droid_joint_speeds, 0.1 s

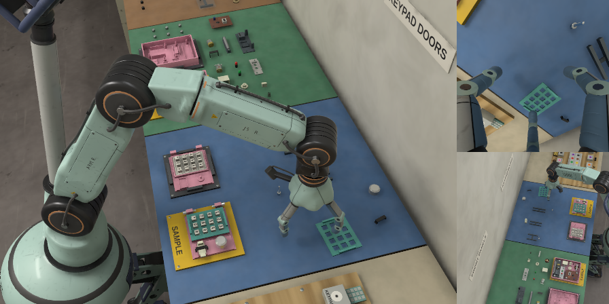R joints 21 12 87 6 67 -42, 490 -159 55, 0 2 -100, 94 34 1, 112, tips 0 -64 147, 55 32 147, -55 32 147. Torso joints 25. Base. Camera 239 -706 936, 10 66 -74, 97 -22 -6

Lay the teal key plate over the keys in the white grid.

[0.09, 0.32, -0.51, -0.03, 0.20, 0.56, 0.21, 0.000, 0.000, 0.000, 0.000, 0.000, 0.000, 0.000, 0.000, 0.000, 0.000, 0.000, 0.000, 0.00]
